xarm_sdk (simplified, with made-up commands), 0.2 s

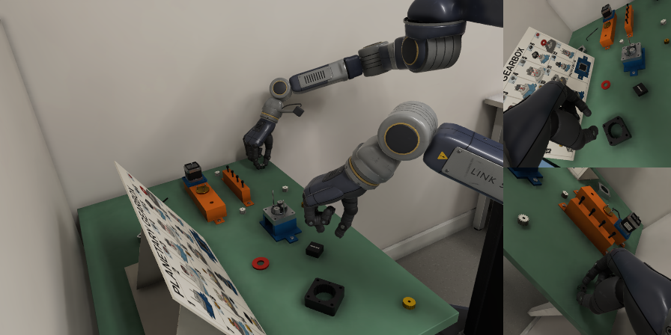R 372 -556 16, 0 -1 -100, 97 25 0, 5, tips 15 33 125, 16 62 126, 6 43 74, -10 40 66, -21 39 59. L 509 -4 171, 0 0 -100, -57 82 0, 8, tips 15 -30 124, 15 -64 125, 6 -43 74, -10 -40 65, -22 -39 60. Base. Camera 846 462 607, -35 -81 -47, -90 44 -9
right.set_servo_cartesian([372.0, -555.5, 16.2, -179.9, 0.3, 104.8])
right.set_gripper_position(43)
right.move_thumb(15.1, 33.0, 124.7)
right.move_index(15.6, 62.3, 125.6)
right.move_middle(5.8, 43.2, 74.2)
right.move_ring(-9.7, 40.0, 65.5)
right.move_little(-21.3, 38.6, 59.1)
left.set_servo_cartesian([509.5, -4.4, 171.1, -180.0, 0.1, -145.2])
left.set_gripper_position(75)
left.move_thumb(15.0, -30.2, 124.0)
left.move_index(15.1, -63.9, 125.3)
left.move_middle(6.1, -43.3, 73.8)
left.move_ring(-10.2, -39.7, 65.5)
left.move_little(-21.6, -39.0, 59.5)
base.move(0.0, 0.0, 0.0)

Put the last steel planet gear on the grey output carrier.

right.set_servo_cartesian([372.2, -555.4, 16.2, -179.9, 0.3, 104.8])
right.set_gripper_position(0)
right.move_thumb(15.0, 37.5, 124.8)
right.move_index(15.6, 56.3, 125.7)
right.move_middle(5.7, 43.2, 74.3)
right.move_ring(-9.7, 39.9, 65.3)
right.move_little(-21.1, 38.6, 59.1)
left.set_gripper_position(78)
left.move_thumb(15.2, -30.2, 124.1)
left.move_index(14.9, -63.1, 125.2)
left.move_middle(5.7, -43.6, 73.5)
left.move_little(-21.3, -39.1, 59.6)
